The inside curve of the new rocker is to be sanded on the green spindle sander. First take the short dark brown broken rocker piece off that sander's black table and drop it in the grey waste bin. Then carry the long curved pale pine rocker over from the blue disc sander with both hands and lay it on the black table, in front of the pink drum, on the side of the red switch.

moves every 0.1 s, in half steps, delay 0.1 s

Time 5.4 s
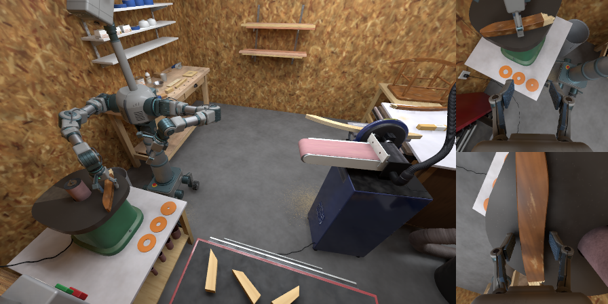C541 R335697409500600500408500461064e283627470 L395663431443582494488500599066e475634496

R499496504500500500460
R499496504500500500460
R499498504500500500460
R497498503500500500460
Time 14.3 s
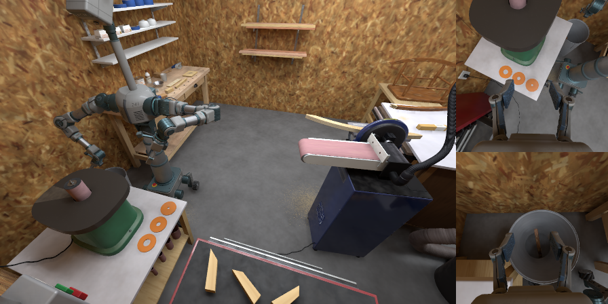C541 R214770525439577518528500596066e202667541 L395663431443582494488500599066e475633496

R504402454493500476500 L500496502
R511404451493500478500 L500496502
R515406450493502478500 L500496502
R519408449494504480500
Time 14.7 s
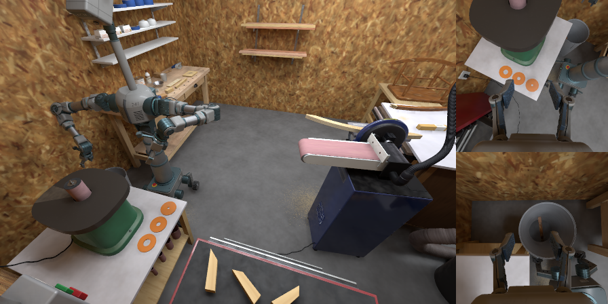C541 R215750515454588513528500596066e198653554 L395663431443582494488500599066e475633496

R526408446494504482500
R530410445494504482500 L500498502498500500500
R533412444495504485500
R537414443497504487500 L502496502
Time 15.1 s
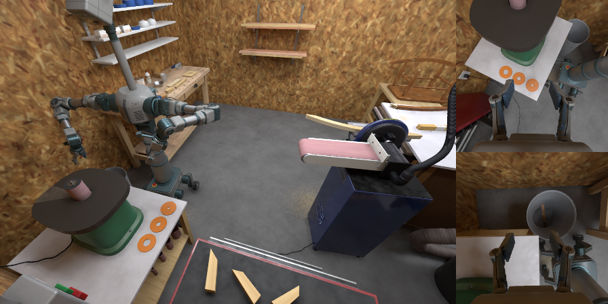C541 R220730504468594509530501595066e197647559 L395663431443582493488500599066e475633496

R541416442497506487500
R543420442497506487500
R546420440494506489500e500482445
R546418440496506489500 L500496502
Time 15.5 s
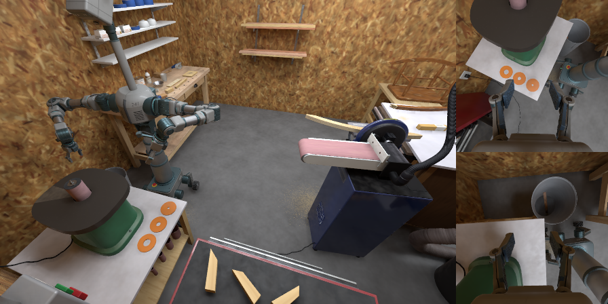C541 R229713492477597507534501594066e197645552 L395663431443582493488500599066e475633496

R546420440496506489500
R548422441496506489500
R547422443496506489500
R548420441496506489500
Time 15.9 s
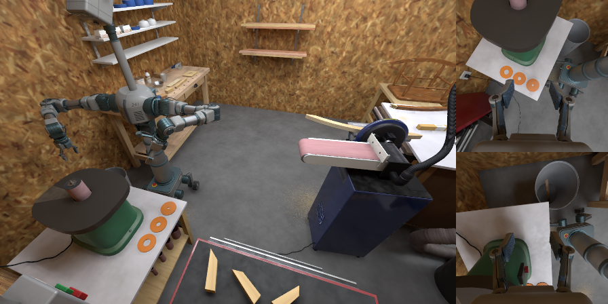C541 R239696478485599505538501593066e198640539 L395662431443582493488500599066e475634496

R545420442496506489500
R545420442494506489500
R545424444494506490500e525468440
R545424446496506491500e530464439
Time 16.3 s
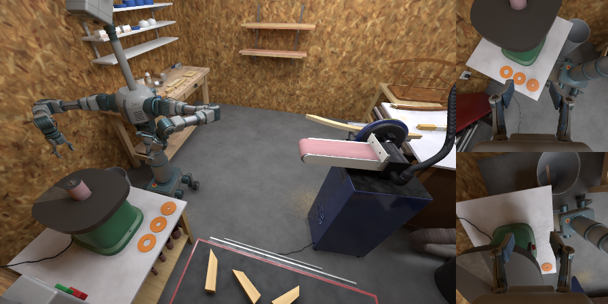C541 R249679465493600503542500591066e202635525 L395662431443582493488500599066e475634496

R537436455498504491500
R528452467497502493500
R516470483497502495500
hold
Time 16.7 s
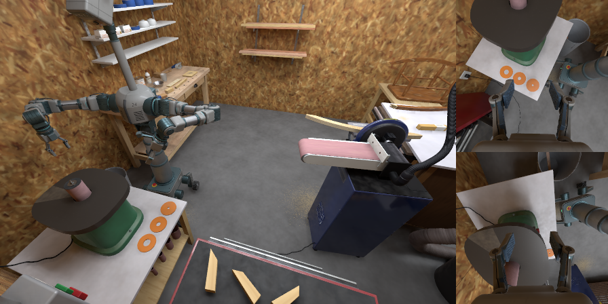C541 R257665455499600501545499589066e208629515 L395663431443582493488500599066e475633496

R498496502 L497496503
hold
hold
hold
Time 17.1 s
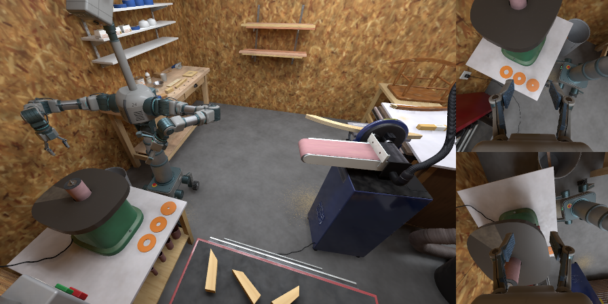C541 R258664454500600500545500589066e208628514 L395662431443582493488500599066e475633496

hold
R499498506
hold
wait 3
B498503500
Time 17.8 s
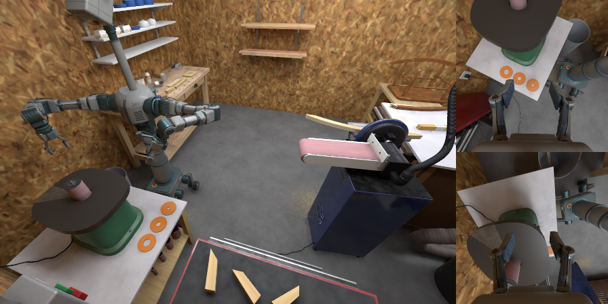C541 R258664454500600500545500589066e208628514 L395662431443582493488500599066e475633496

B495506500
B491509499
B489512499
B486516499
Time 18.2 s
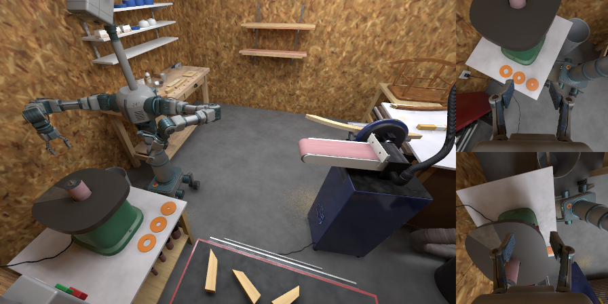C541 R259664456500600500545499589066e210628516 L396662433443582493488500599066e477633498

B484519499
B481521499
B479524499
B476526499
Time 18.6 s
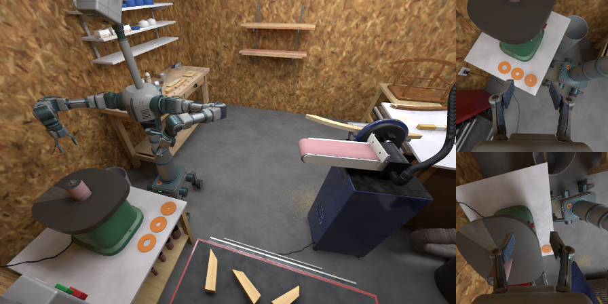C541 R268664461500600500546500589066e220628521 L405662438443582493489500599066e486634503

B474529498
B472532498
B470535498
B467536498
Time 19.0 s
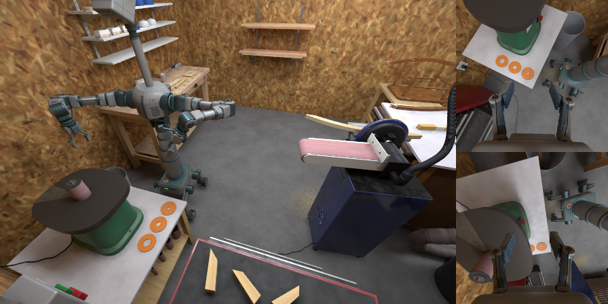C541 R284664472500600500546500589066e238628533 L421662447443582493489500599066e505634513

B465539498
B463542498
B461544497
B459545497
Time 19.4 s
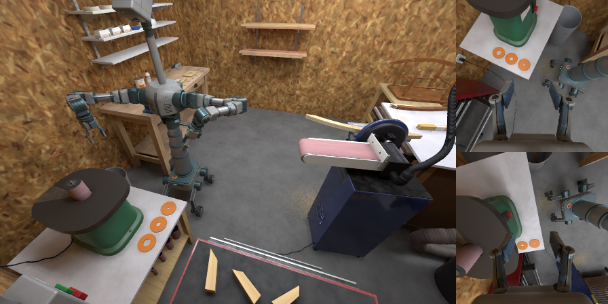C541 R301664482500600500547500588066e253628542 L438662457443582494490500599066e520634521

B458547498
B457549498
B456551497
B454552497
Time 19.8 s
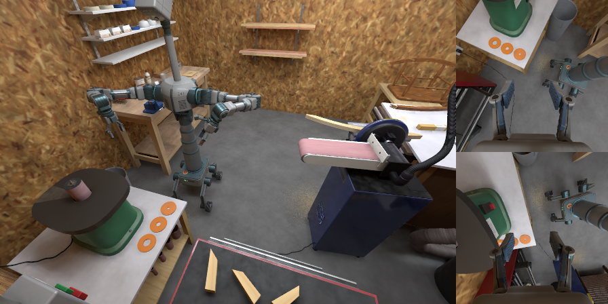C541 R324664496500600500547500588066e277628557 L461662470443582494490500600066e543633533

B453553497
R503496503 B452554497
B450556497
B451555497
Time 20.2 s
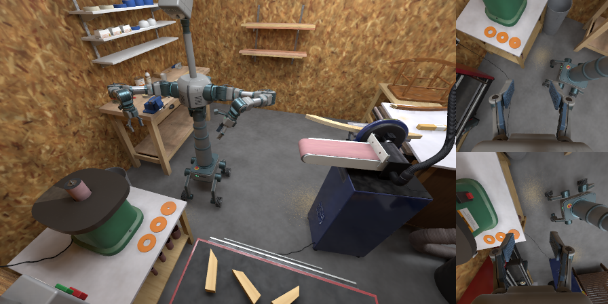C541 R350664512500600500548500588066e304628573 L487662484443582495491500600066e570633547

B451555497
B450556497
B449557497
B450557497
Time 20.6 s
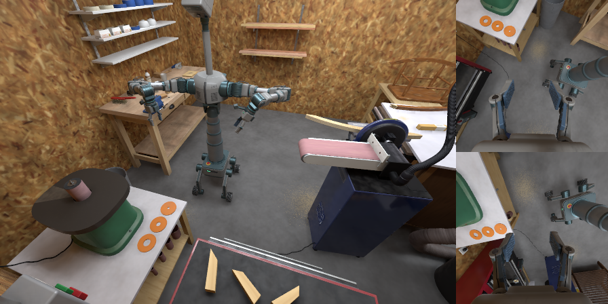C541 R378664528500600500549500587066e332628590 L515662499443582495492500600066e598633561

B450557497
B450557496
B450556496
B450556497
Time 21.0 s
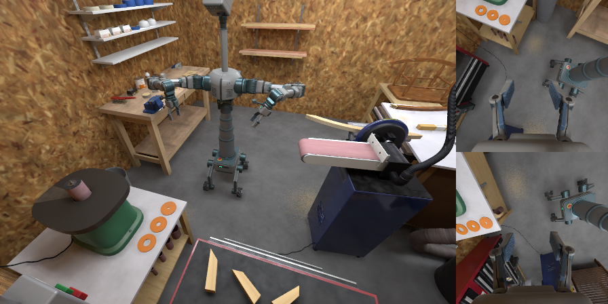C541 R407664544500600500550500587066e361628607 L543662514443582496493500600066e626633575

B452554498
B453553497
B454552497
B455551497
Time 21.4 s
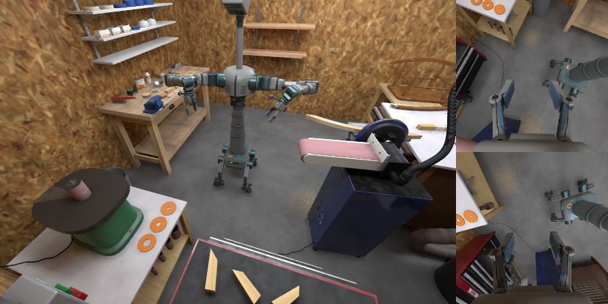C541 R435664560500600500551500586066e389628623 L571662529442582496494500600066e654633589

B456549497
B458547497
B459547498
B461545498
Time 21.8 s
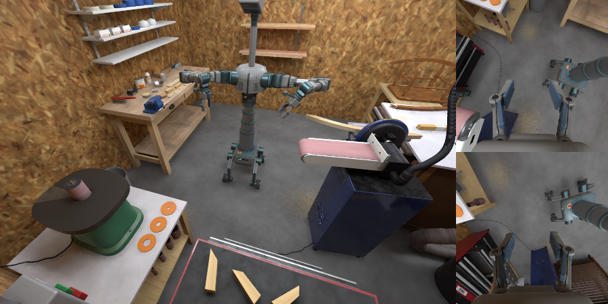C541 R460664574500600500551500586066e415628637 L596663541442582497495500600066e680633600

B463542498
B464540498
B465538498
B468536498
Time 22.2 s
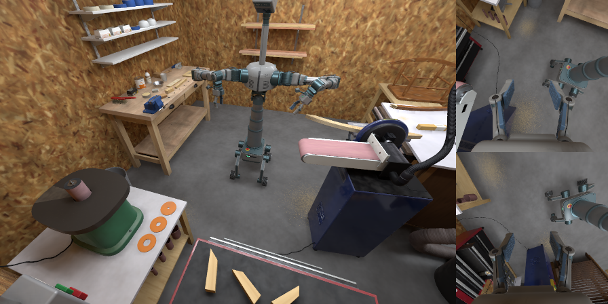C541 R482664585500600500552500586066e437628649 L617663552442582497496500600066e702633611

B471533498
B473531498
B475528498
B478525498
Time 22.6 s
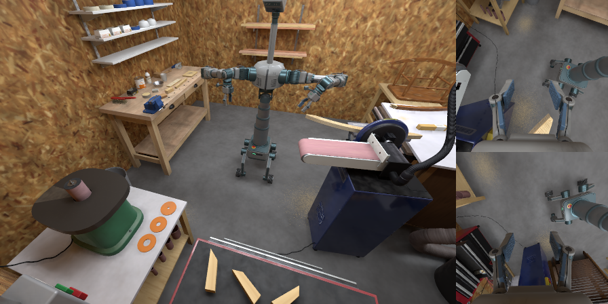C541 R499664595500600500552500585066e455628658 L634662560442582498496500600066e719633618

B480522499
B482520499
B485516499
B488513499
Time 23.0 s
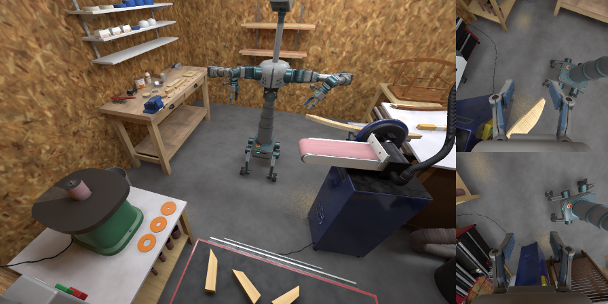C541 R511664601500600500553500585066e467629665 L646662566442582498497500600066e731633624

B491511500
B494508500
B496504500
B498502500
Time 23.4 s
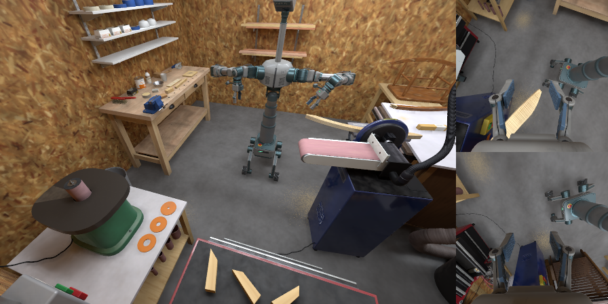C541 R517664604500600500553500585066e472629668 L652662569442582498497500600066e737633626

B499504500
B498510499
B496518499
B495525500
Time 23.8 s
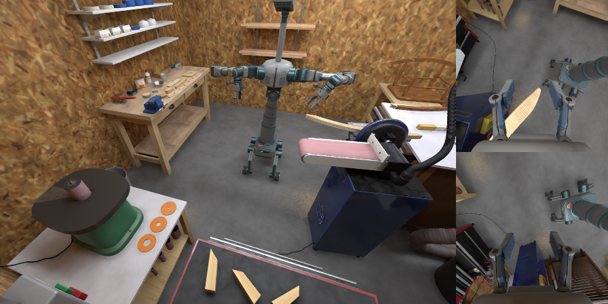C541 R517665604501600500553500585066e475628668 L652662569443582498497500600066e739633626

B493531500
B491537499
B490542499
B489546499
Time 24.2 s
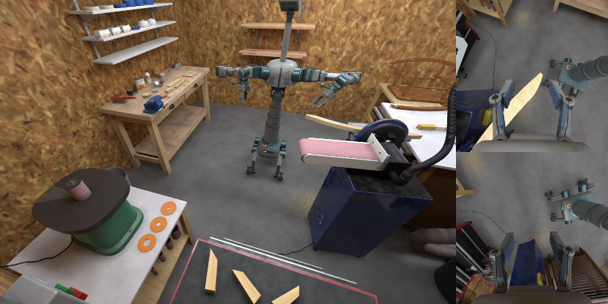C541 R531664603500600500553500585066e488628667 L666662568443582498497500600066e753634626

B488551499
B487555499
B486560498
B485562498
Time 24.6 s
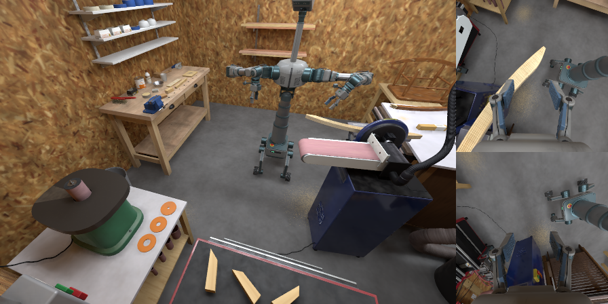C541 R553664602500600500553500585066e511628666 L688662567443582498497500600066e775634624

B484566499
B483568499
B484569498
B483571498
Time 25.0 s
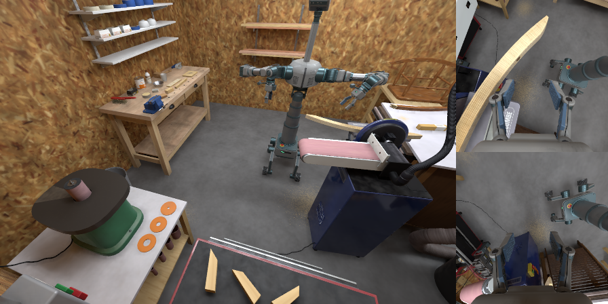C541 R582664601500600500554500584066e540628665 L717662565443582498498500600066e804634622

B483571499
B483570499
B484569499
B484568498
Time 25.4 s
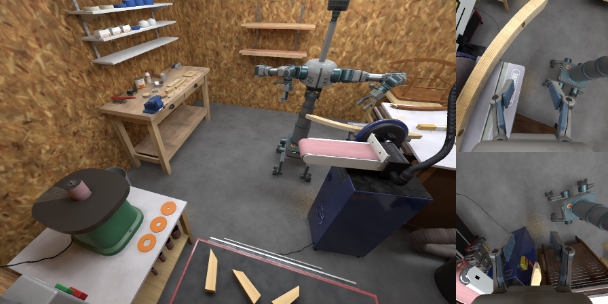C541 R614664600500600500554500584066e571628664 L748662563442582499498500600066e835633619

B485565498
B485563499
B486558499
B487554499
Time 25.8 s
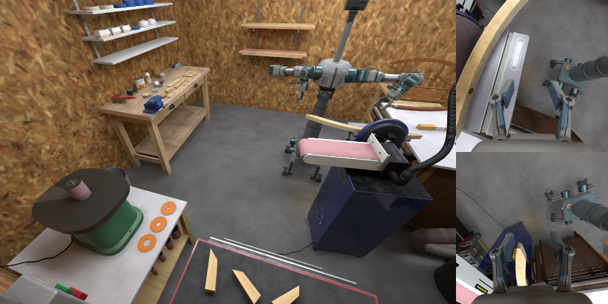C541 R644664598500600500554500584066e600628663 L778663560442582499499500600066e864633617

B488551499
B489546499
B490541499
B492535499
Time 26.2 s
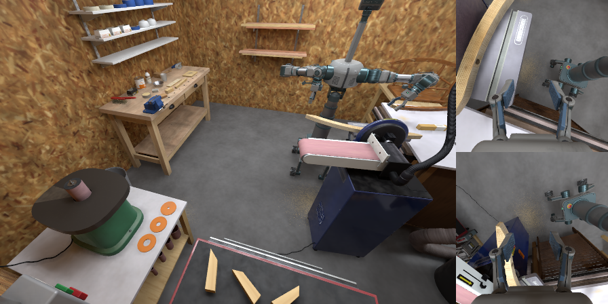C541 R666664597500600500555500584066e623629662 L800663559442582499499500600066e886633614

B493529500
B494522500
B496516500
B498509500
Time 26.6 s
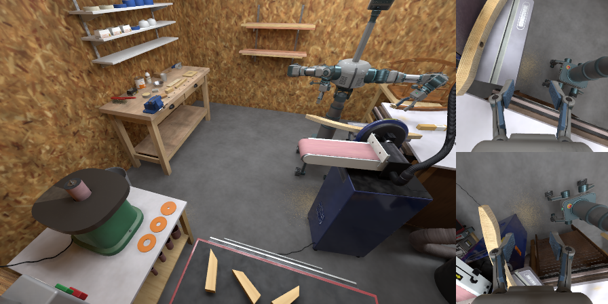C541 R680664596500600500555500584066e636629662 L814663558442582499499500600066e900633613

hold
hold
hold
hold
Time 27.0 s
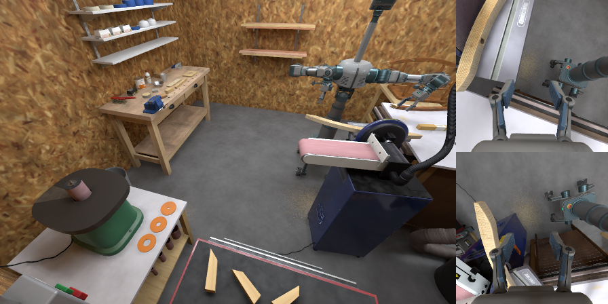C541 R681664596500600500555500584066e639629662 L815662558442582499499500600066e902633613

hold
hold
hold
hold
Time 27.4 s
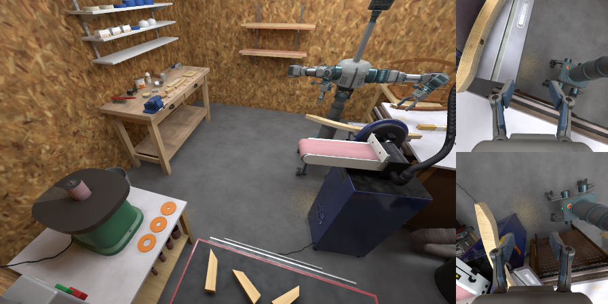C541 R681664596500600500555500584066e639628661 L815662558442582499499500600066e902633613

hold
hold
R498500489 L500500484
R495504474500502500500 L498504461500502500500
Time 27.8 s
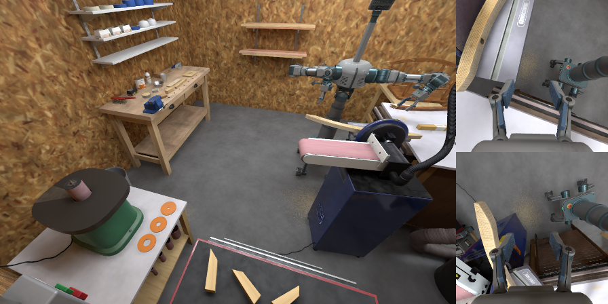C541 R682664596500600500555500584066e639628661 L816662558442582499499500600066e902633613

R493510456500504500500 L498510434500504500500
R492512441500506500500 L498514416500506500500
R492512435500506500500 L498516405500506500500
R492512435498506500500 L499516403498506500500
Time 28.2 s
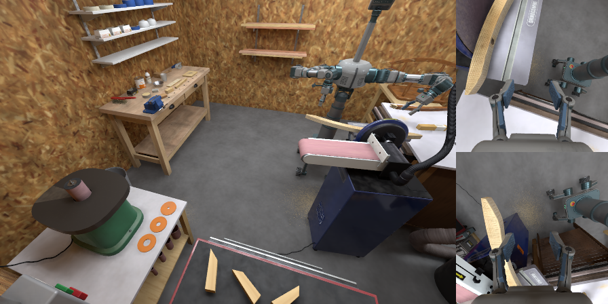C541 R680666586500600501557499582066e642629654 L815665544442582502502500600066e896631605

R492512435498506502500 L499514403498506500500e436490437
R489512436498506502500 L498514405498504500500e427492433
R491510437498506502500 L498514405498504500500e420496437
R492512441498506500500 L498516414498504500500
